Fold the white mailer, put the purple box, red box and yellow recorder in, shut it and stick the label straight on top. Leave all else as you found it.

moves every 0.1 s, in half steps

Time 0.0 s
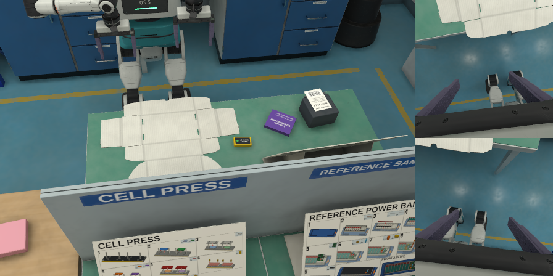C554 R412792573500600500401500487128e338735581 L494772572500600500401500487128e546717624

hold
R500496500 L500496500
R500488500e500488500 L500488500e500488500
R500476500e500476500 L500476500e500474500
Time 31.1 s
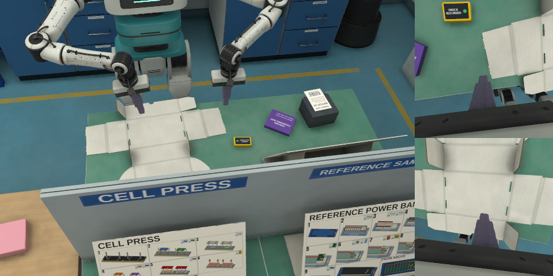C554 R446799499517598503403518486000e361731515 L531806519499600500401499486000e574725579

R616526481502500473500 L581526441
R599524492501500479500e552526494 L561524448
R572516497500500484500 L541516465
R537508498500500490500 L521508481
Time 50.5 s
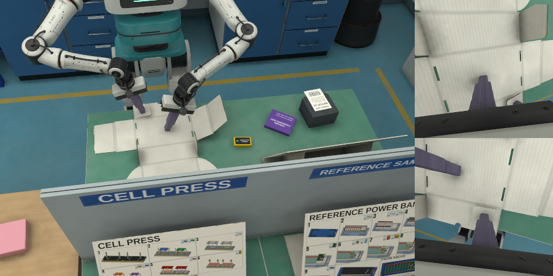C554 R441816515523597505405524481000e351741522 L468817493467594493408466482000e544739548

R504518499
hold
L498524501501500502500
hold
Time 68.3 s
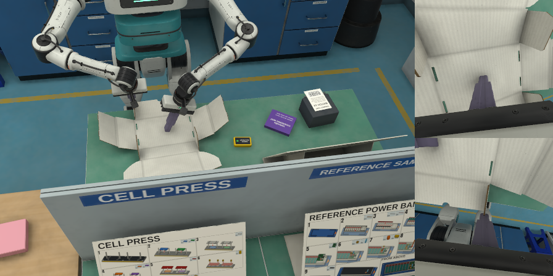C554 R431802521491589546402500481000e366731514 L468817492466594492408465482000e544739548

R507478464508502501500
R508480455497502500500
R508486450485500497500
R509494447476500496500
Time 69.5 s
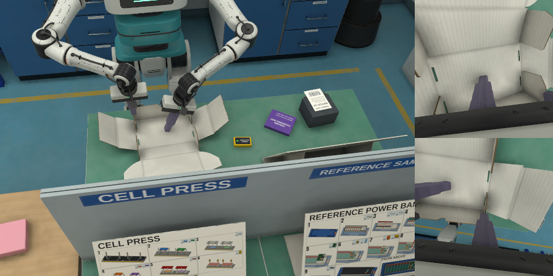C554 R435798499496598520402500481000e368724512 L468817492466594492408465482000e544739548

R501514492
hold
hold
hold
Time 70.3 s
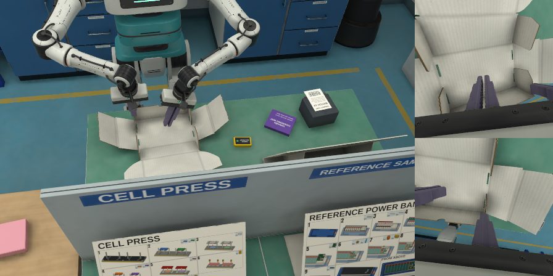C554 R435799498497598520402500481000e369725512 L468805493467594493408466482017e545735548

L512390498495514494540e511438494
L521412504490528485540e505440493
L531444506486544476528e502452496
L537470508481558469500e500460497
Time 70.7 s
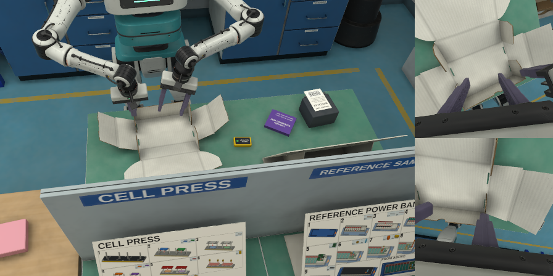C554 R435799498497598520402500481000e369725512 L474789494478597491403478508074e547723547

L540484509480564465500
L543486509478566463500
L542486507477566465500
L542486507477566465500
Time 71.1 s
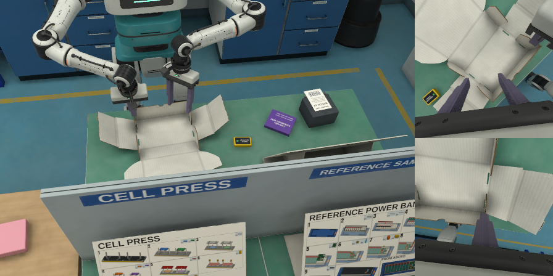C554 R435799498497598520402500481000e369725512 L483785496497598480418509556074e549716547

L541484506478566463500
L539484504478566463500e518468516
L537484504478564466500
L532488505481560469500
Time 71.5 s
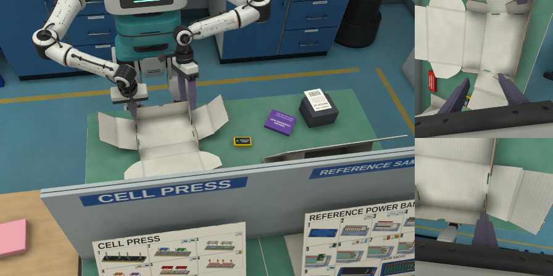C554 R435799498497598520402500481000e369725512 L491782497508592462459538583074e553710551

L527508504486546476500
L517530502489532483500
L508554501495516491500
L503564500
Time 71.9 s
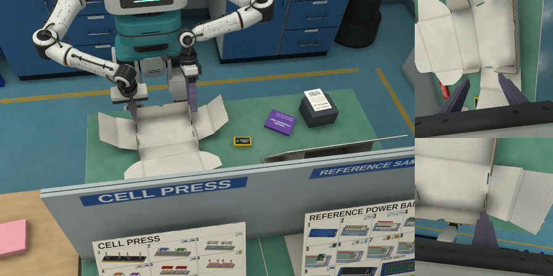C554 R435799498497598520402500481000e369725512 L494789498510588454482547587074e557712554

L499556498500500500500
R498506501 L500538500
R497484500 L500520500
R498458494501498502500
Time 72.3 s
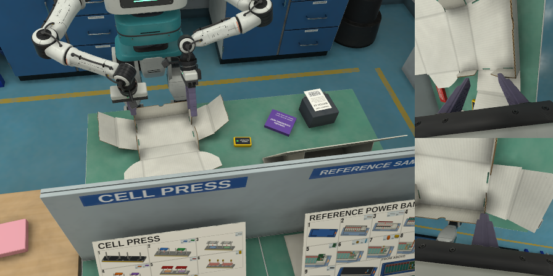C554 R435796498496598520402500481000e369724512 L494794497510588454482547586073e556716554

R502440478497496500500
R507442461492496499500
R514462428482498497500
R521482396472500494500e526476494
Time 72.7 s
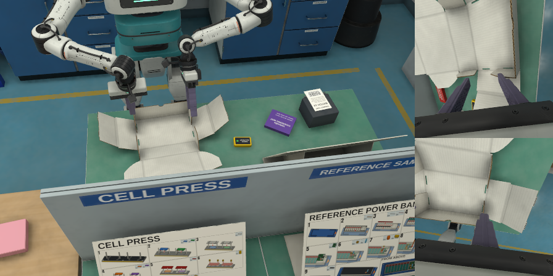C554 R437786486498599510402500479000e370719512 L494794497509589454482547587073e556716554

R526492376467500493500
R527494368464500493500
R528494365463500492500
R527494371465500492500
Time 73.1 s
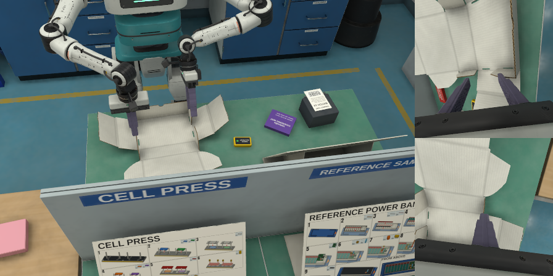C554 R443784459503599485402500479000e378717511 L494794497509589455482546587073e556716554

R523506397472500494500e530504499
R516520428478500495500e519506498
R509532460
R503538485494500499500
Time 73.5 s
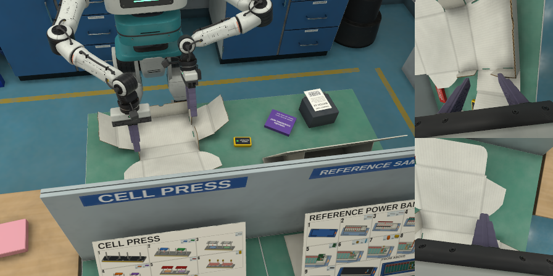C554 R446788446506596474402500479000e383718510 L494794497509589455482546587073e556716554

R502528496
hold
hold
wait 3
R500502500
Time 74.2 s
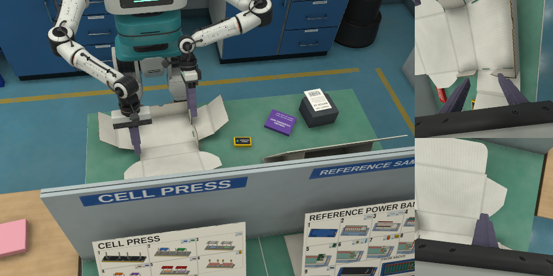C554 R446790446506596473402500479000e383720510 L494794497509589455482546587073e556716554

hold
hold
hold
R502522499
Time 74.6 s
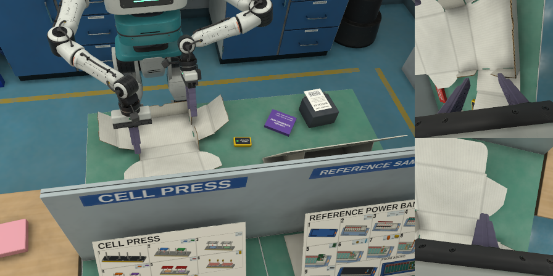C554 R446791446506596472402500479000e383720510 L494794497509589455482546587073e556716554

R502542499
R500554500
R499554498
R500552497500498500500
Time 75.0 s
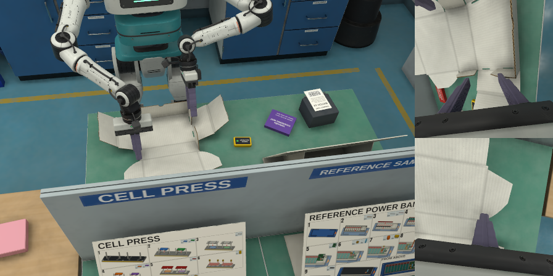C554 R446802446506596473402500479000e384725511 L494794497509589455482546587073e556716554

R500542500
R496518511486500498500
R493496523472500494500e430486502
R493482526468500492500 Le499502498
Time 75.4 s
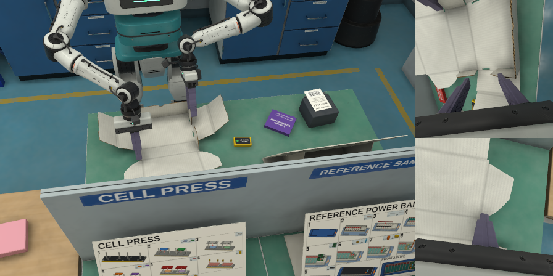C554 R445804449508591460402499479000e377727511 L494794497509589455482546587073e556716554

R496480524468500492500
R498480527469500494500
R495480532472500494500
R492482537488500497500
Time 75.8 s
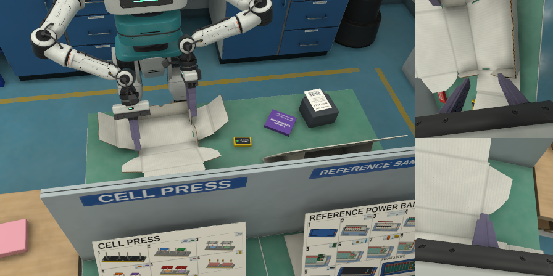C554 R444798455513579440402500479000e366725513 L494794497509589455482546587073e556716553

R490488542506500501500
R491492543515500503500
R491500546519500505500
R491506546522500505500
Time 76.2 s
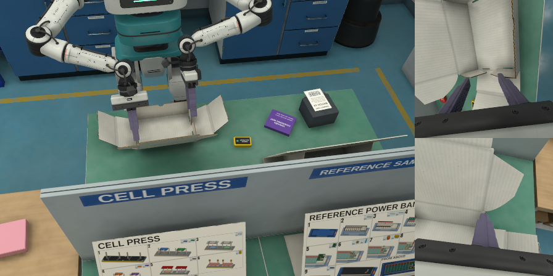C554 R442796465512584447402500479000e362723514 L494794497509589454482546587073e556716553

R491512543522500505500e497486500
R490518539519500505500
R491520533517500505500
R493518523
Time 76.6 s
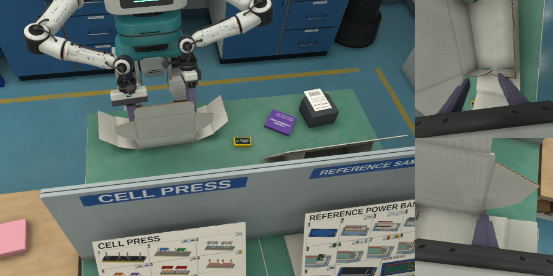C554 R440797472510590457402501479000e362721514 L494794497509589454482547587073e556716553

R496516514507500502500 L503518500502498499500
R496516508 L503522497512498503500
R498516504 L505528493525498506500
L503530495531498506500
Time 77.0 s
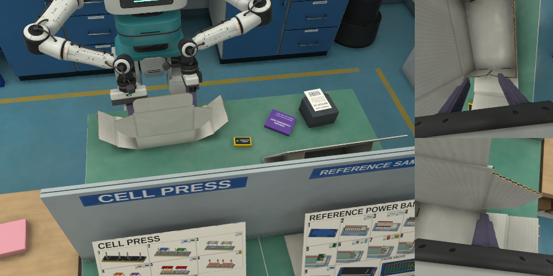C554 R440798474510590458402501479000e361721514 L494796497507594466480534592073e555715553

R499514498 L503530497529498505500
L503530497529498505500
L503532500531500506500
L503532503531500506500
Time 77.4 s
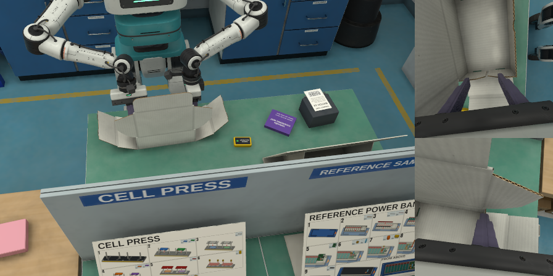C554 R440798474510590458402501478000e361721514 L494799496501600490479510597073e551717549

R499510498 L503530503527500504500
R497492503 L501526504514500502500
R498470507 L503522503504500499500
R499448511
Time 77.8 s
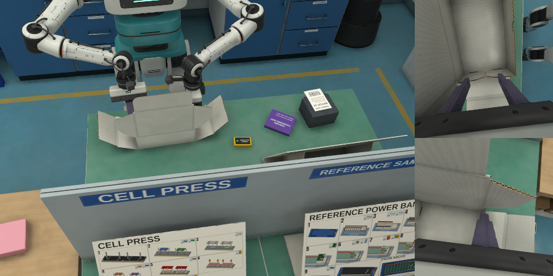C554 R440793476509590458402500478000e360720514 L494799496500600499479501598074e548718547

R497446515
R498466510
hold
hold
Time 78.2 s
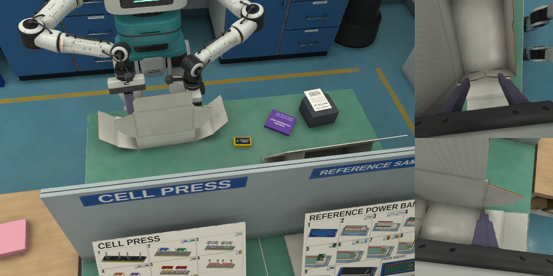C554 R439787478509591459402500479000e359716515 L494799496500600498479502598074e548718547

R502502496
hold
hold
hold
R502502496
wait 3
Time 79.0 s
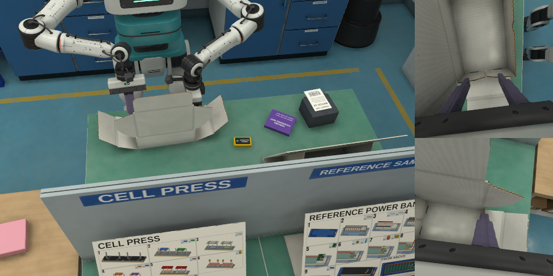C554 R439787478509591459402500479000e359716515 L494799496500600498479502598074e548718547

R479502496509500498540 L502522506503498500505
R453502496521498494540e449494520 Le499510498
R425502493532496489540
R404498492540494486540 L502524509506500501500
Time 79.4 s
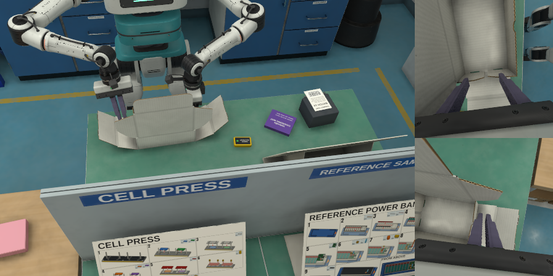C554 R427787477515596475403509478018e349716519 L494799496500600498479502598078e549718547

R396498491542494485540
R394500490536494481528
R396508486524494476500
R398516482510492471500
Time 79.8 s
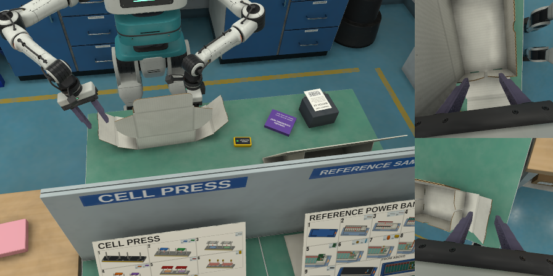C554 R404787475532595498408531477057e334719529 L494799496499600498479502598078e549718548

R406522478495494468500
R418528474485496466500
R446536477484496474500
R477542480489498483500
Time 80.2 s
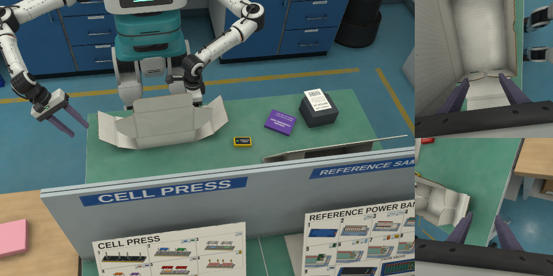C554 R389794470552585492417548471057e323725542 L494799496500600498479502598078e549718548

R506544488e502508499
R518540493497500500500 Le496500495
R516524495498500501500
hold
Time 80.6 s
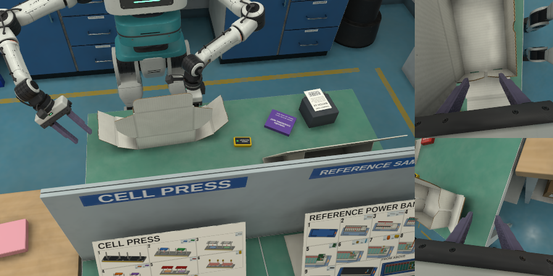C554 R391800469554584490418549470057e323727541 L494799496499600498479502598078e548717547

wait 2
R502502499
R504506499
R513520500
R521538501500502500500
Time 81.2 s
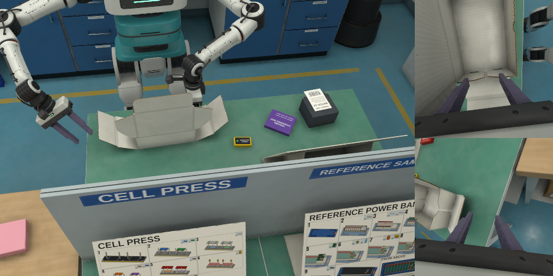C554 R392802469554584490418549470057e324728541 L494799496499600498479502598078e548717547

R527548502
R528546503500502500500
R528526503
R529498505500502500500
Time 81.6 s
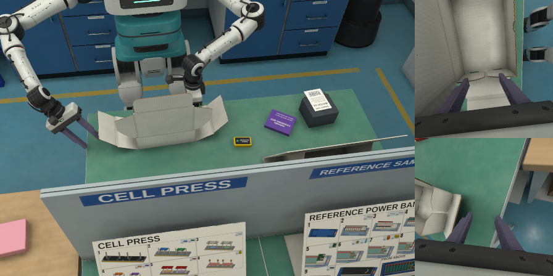C554 R398810470554584490418549471057e326731539 L494799496499600498479502598078e548717547

R542468507500502497500
R553450509502500493500
R556448509502500490500
R555456507502500490500e508486488
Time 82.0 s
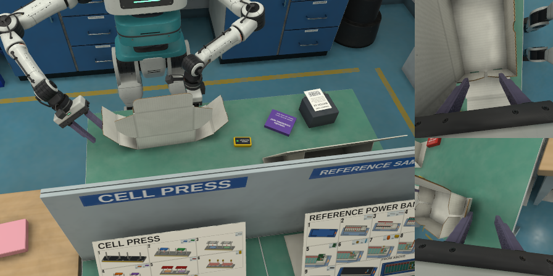C554 R408801472557581490420553472057e327729538 L494799496499600498479502598078e548717547

R552466507
R555470507
R556478509
R556482509
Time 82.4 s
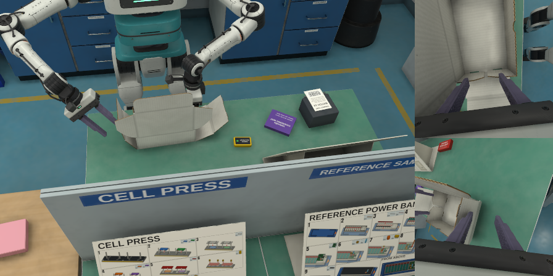C554 R420794474559580490421555472057e329727534 L494799496499600498479502598078e548717547

R556488509
R559494509
R556502509
R553508509
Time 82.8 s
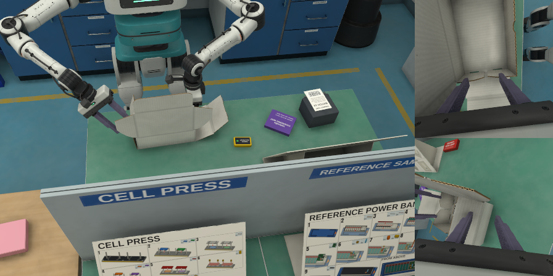C554 R432792477559580490421555472057e334727529 L494799496500600498479502598078e548717547

R543512506500500503500 L502524506
R535512505499498508500
R531514503497498512500e531486475
R529518505498500517500
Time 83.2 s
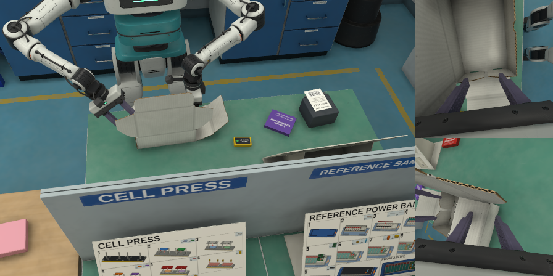C554 R439795478554583489418550471057e341726525 L494799496500600498479502598078e548717547

R524522504496500521500
R517528502496498527500
R512526503491494530500
R508520504485488532500
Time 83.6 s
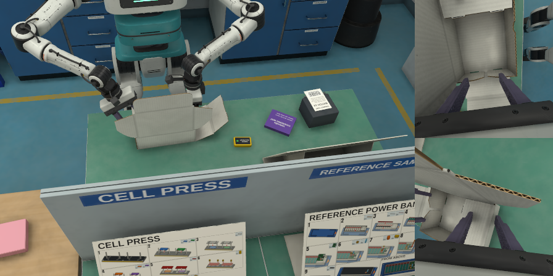C554 R443799479539591486411533468057e350723518 L494799496500600498479502598078e548717547

R503516503478478530500
R497514505477474526500
R497510503486482514500
hold
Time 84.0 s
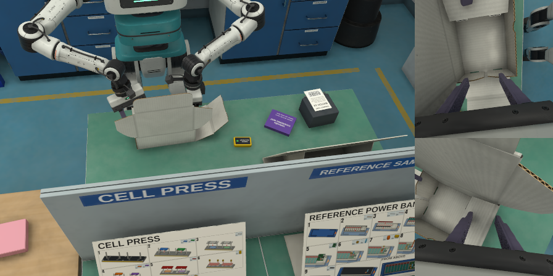C554 R443801480525594477413511452058e356720516 L494799496499600498479502598078e548717547

R499504498
hold
hold
R497508503491482508500 L502524506504500499517
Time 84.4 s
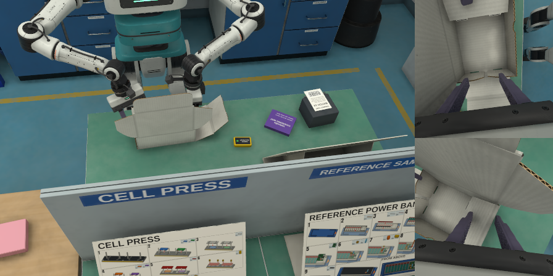C554 R443801480525594477413511451057e356720516 L494799496499600498479502598078e548717547

R493510503479466512500
R493510503474460513500e494488502
R491512502478466515500e500488500
R488518497490482523500
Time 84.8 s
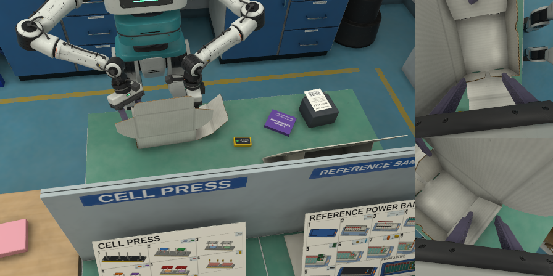C554 R442803481524591467428494431057e355719516 L494799496500600499479501598094e548717547

R483528495499498534500
R493540498505510535500 L503530507
R503544500504516527500 L503532507
R501534502502516519500 L503534507
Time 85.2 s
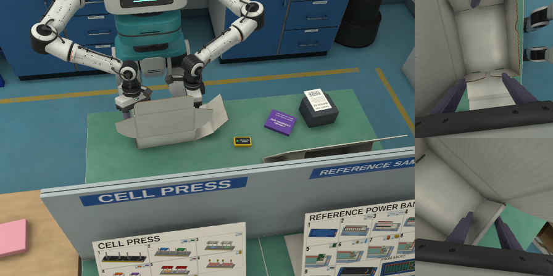C554 R440810481502595468429479433057e369720512 L494799496500600498479501598093e548717547

R496520498500510510500 L503536507
R488508494500506503500
R482502494
R478500492500500503500
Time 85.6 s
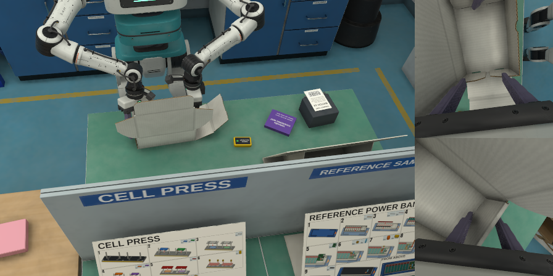C554 R439811481498595468426477437058e371721511 L494799496499600498479502598093e548717547

R475500492
R473498491
R471498490
R474500490 L506536511
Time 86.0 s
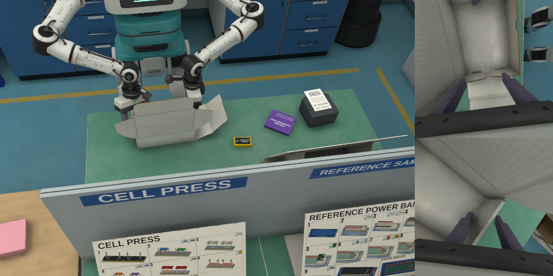C554 R436811481498595468426477437059e368720512 L493799496499600497479502598094e548717547

R474500490
R478500492
R483500491
hold
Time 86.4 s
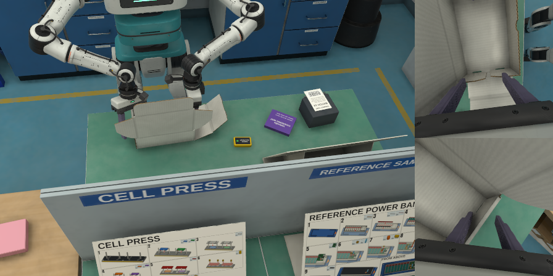C554 R434811480498595468426477437059e366720513 L493799496499600497479503598094e548717547

R489502493
hold
hold
L506536511507498499481
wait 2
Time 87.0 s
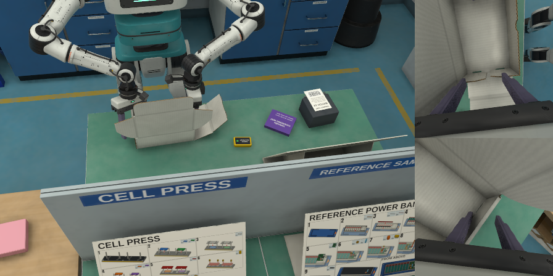C554 R434811480498595468426477437058e366720513 L493799496499600498479502598083e548717547

hold
hold
hold
R491506495
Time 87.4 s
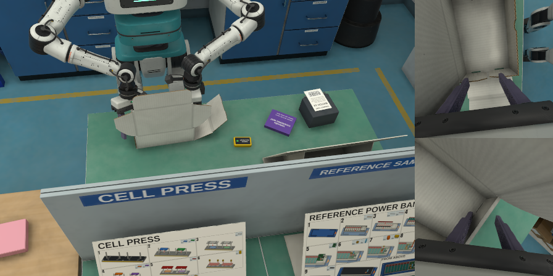C554 R434811480498595468426477437058e366720513 L493799496499600498479502598077e548717547

R489512499501498504500
R494512499
R503510503 L508532507
R511496501494492502500e510488497
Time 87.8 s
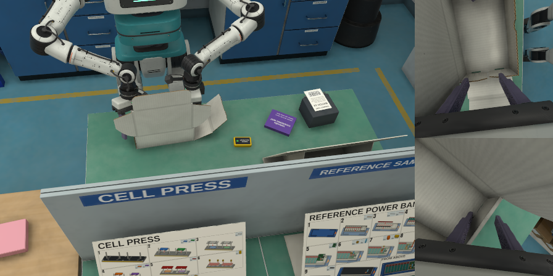C554 R434812481497594467427476436057e367721512 L493799496499600498479502598077e548717547

R521472494482482499500
R522454492471472505500 L506530508
R515450496465468520500 L506526508
R513462500463466540500 L506524508
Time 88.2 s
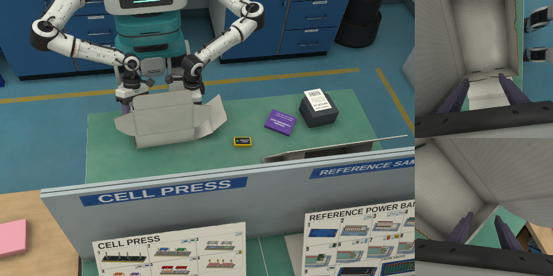C554 R437802480498584446445454430057e369715512 L493799496499600498479502598077e548717547

R514478502462464558500
R514492502468464562500 L505524506
R510504500481468556500e595494501
R503516497494478541500e565498504
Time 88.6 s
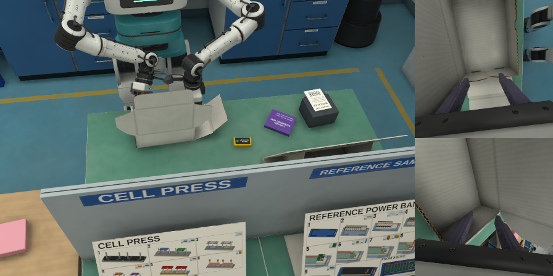C554 R440801481482567428489426433057e391713511 L494799496499600498479502598077e548717547

R500526497503490520500
R499530498506498508500
R499530498
R497536503
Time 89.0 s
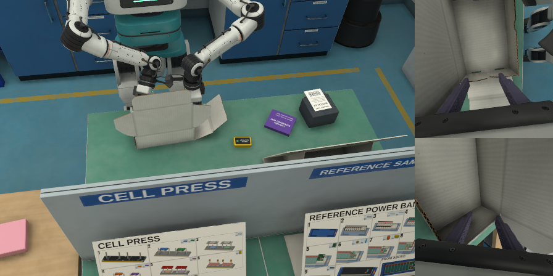C554 R440803480479566428495425434060e396715511 L493799496499600497479502598077e548717547

R495542504
R494544505510502500507
R495542507
R496532508
